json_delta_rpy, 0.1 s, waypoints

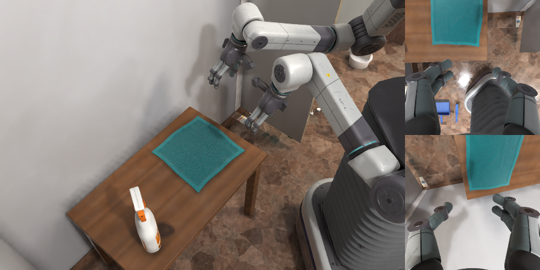R 530 -391 700, 29 -3 -96, 74 64 20, 74, tips 0 -46 146, 12 45 146, -12 45 147. L 436 -194 700, 20 -17 -97, -76 -64 -5, 74, tips 0 46 146, 12 -44 147, -12 -44 147. Camera 646 531 1567, -2 -62 -78, -100 8 -3

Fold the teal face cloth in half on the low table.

{"right": {"position": {"x": 0.4, "y": 0.0, "z": -18.6}, "rotation": {"roll": -0.1, "pitch": -0.6, "yaw": 0.6}, "thumb": {"thumb_x": 0.0, "thumb_y": -0.5, "thumb_z": 0.0}, "index": {"index_x": 0.0, "index_y": 0.4, "index_z": 0.0}, "middle": {"middle_x": 0.0, "middle_y": 0.4, "middle_z": 0.0}}, "left": {"position": {"x": 0.6, "y": 0.4, "z": -19.5}, "rotation": {"roll": 0.0, "pitch": -0.5, "yaw": 0.6}, "grip": 0.59, "thumb": {"thumb_x": 0.0, "thumb_y": 0.3, "thumb_z": 0.0}, "index": {"index_x": 0.0, "index_y": -0.2, "index_z": 0.0}, "middle": {"middle_x": 0.0, "middle_y": -0.2, "middle_z": 0.0}}}
